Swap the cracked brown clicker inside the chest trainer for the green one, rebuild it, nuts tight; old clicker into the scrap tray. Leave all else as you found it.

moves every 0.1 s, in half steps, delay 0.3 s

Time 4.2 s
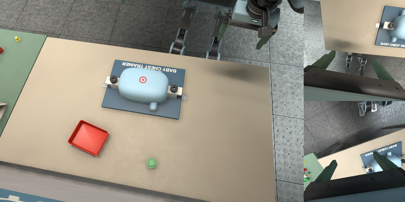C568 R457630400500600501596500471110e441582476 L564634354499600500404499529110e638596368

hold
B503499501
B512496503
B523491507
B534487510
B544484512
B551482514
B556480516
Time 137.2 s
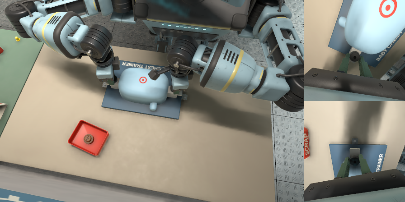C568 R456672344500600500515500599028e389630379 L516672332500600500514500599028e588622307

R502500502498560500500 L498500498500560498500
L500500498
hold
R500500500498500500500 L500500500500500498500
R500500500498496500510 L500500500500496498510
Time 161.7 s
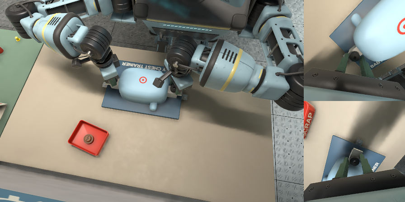C568 R456672343500600500447500585034e389631378 L516672333500600500447500585034e588619308

R500500500500502500485 L500498500500502500484
R500500502500516500500 L500500498500516500500
R498500502500536500500 L500500498500538500500
R498500504500566498500 L502500496500566500500
R499500506500594498500e495492510 L501500494502594500500
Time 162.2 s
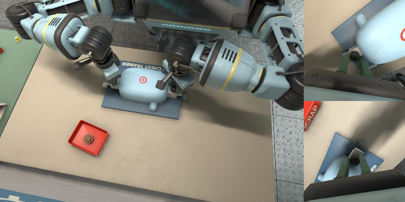C568 R456672343500600500449500586028e390631378 L516672333500600500448500585028e588619308

R501500506500608498500 L499500494502608500500
R501500506498612498500 L499500494502610500500e502514498
R503500506498612498500 L497500494502610500500
R503500506498612498500 L495500494502612498500
R502500504498588498500 L498500496502590498500
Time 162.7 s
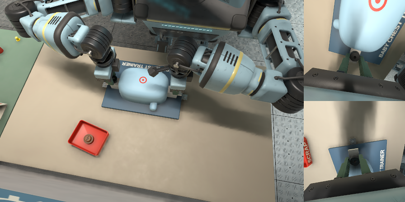C568 R456672344500600501531499595028e389630379 L516672332500600499530501595028e589623307

R502500502498544500500 L498500498502546498500
R500500500498512500500
hold
R500500500498500500500
hold
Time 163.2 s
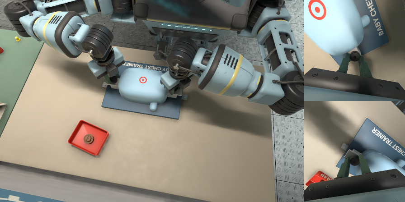C568 R457672345500600501581499559028e389630379 L515672331499600499581501559028e588626307

hold
R498500500498478500510e497494506 L500500500502476498510
R498500498498452500506 L502500502502450498506e498486502
R498500496498424500500 L502500504500424498500
R498500496498400500500 L503500506500402500500
R497500494500390500500 L503502506500390500500
R497500494500390502500 L503500506500388500500e504480502
